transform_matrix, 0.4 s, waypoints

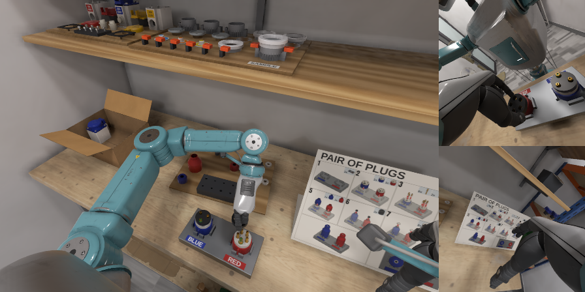R 491 -75 342, 9 11 -99, 99 6 10, 96, tips 15 -12 123, 21 106 124, 4 106 125. L 428 206 130, 0 1 -100, 68 73 0, 27, tips 15 -17 124, 15 -75 125, 7 -44 64. Base. Camera 202 -31 668, 42 64 -65, 84 -55 0
right matrix: -0.072 0.993 0.088 0.491 0.992 0.061 0.114 -0.075 0.108 0.096 -0.989 0.342; gripper: 0.096; thumb: 0.015 -0.012 0.123; index: 0.021 0.106 0.124; middle: 0.004 0.106 0.125
left matrix: -0.733 0.680 -0.001 0.428 0.680 0.733 0.005 0.206 0.004 0.003 -1.000 0.130; gripper: 0.027; thumb: 0.015 -0.017 0.124; index: 0.015 -0.075 0.125; middle: 0.007 -0.044 0.064
base: 0.000 0.000 0.000

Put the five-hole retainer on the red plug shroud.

right matrix: -0.072 0.993 0.089 0.491 0.991 0.062 0.115 -0.075 0.108 0.096 -0.989 0.342
left matrix: -0.672 0.741 0.000 0.417 0.741 0.672 0.000 0.175 0.000 0.000 -1.000 0.121; gripper: 0.012; thumb: 0.016 -0.031 0.122; index: 0.016 -0.062 0.123; middle: 0.007 -0.044 0.063
